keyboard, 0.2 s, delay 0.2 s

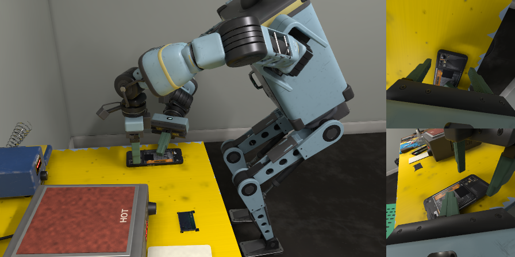R -80 589 884, -23 41 -88, -97 -1 25, 0. L -148 573 865, 1 100 0, -15 0 99, 90. Camera 608, 1 50 87, 100 -3 0

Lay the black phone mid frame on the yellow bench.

-
